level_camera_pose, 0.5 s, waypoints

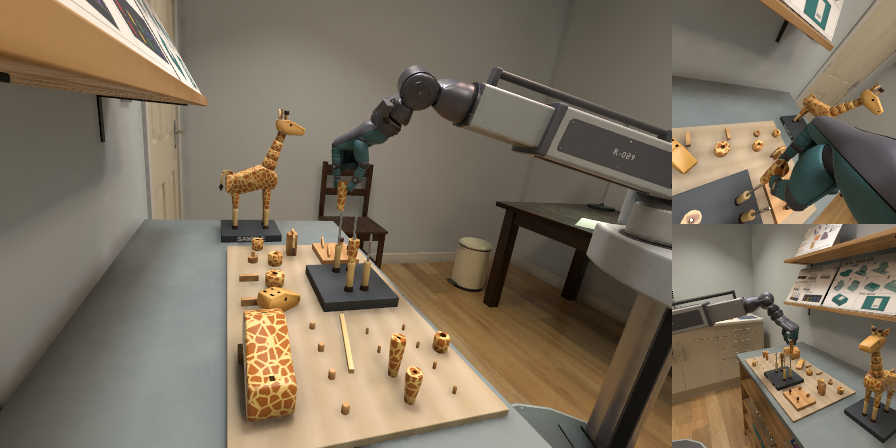R 28 121 707, -7 100 -7, -83 -2 55, 2, tips 15 31 122, 16 63 122, 7 33 76, -8 29 69, -17 31 61. Camera 354, 3 28 96, 100 -10 0
R507530427493600493417498555002t500500500i500500500m500500500r500500500l500500500

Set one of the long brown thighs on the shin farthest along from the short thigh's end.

R508533427493600493417498555000t500506498i501495499r500500498l501500501
